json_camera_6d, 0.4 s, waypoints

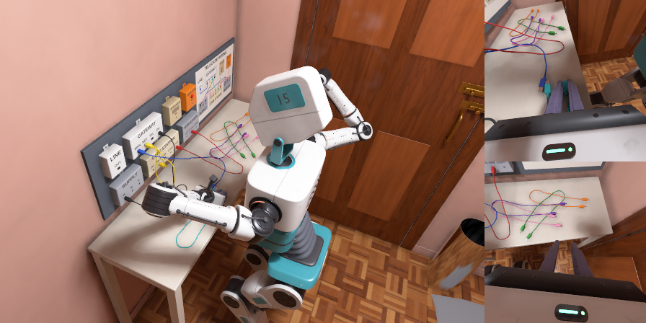R 236 -257 1663, -44 42 79, 65 -47 60, 31. L -89 141 1495, 30 1 95, 90 32 -29, 14. Base. Camera 1117, 6 -75 -66
{"right": {"position": [0.236, -0.257, 1.663], "rotation": [-0.626, -0.776, 0.070, 0.646, -0.467, 0.603], "gripper": 0.031}, "left": {"position": [-0.089, 0.141, 1.495], "rotation": [0.310, -0.946, -0.093, 0.902, 0.323, -0.287], "gripper": 0.014}, "base": [0.000, 0.000, 0.000]}

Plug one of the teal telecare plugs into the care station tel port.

{"right": {"position": [0.236, -0.257, 1.663], "rotation": [-0.626, -0.776, 0.070, 0.646, -0.467, 0.603], "gripper": 0.031}, "left": {"position": [-0.091, 0.105, 1.469], "rotation": [0.260, -0.962, -0.081, 0.935, 0.272, -0.227], "gripper": 0.000}, "base": [0.000, 0.000, 0.000]}
